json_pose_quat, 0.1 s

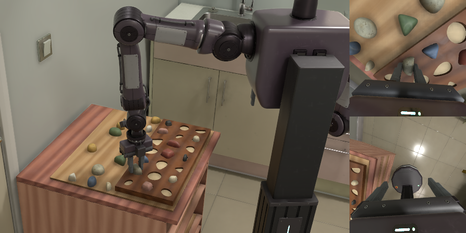R 373 -44 983, 0 0 -100, 0 -100 0, 110. L 122 497 849, 0 0 -100, 42 -91 0, 30. Base. Camera -1308 551 1915, 85 -11 -51, -10 -99 5
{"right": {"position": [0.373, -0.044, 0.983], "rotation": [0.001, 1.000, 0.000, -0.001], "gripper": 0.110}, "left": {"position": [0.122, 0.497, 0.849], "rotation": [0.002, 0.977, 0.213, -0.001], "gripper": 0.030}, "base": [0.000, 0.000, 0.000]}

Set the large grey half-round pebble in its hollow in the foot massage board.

{"left": {"position": [0.121, 0.497, 0.848], "gripper": 0.045}}
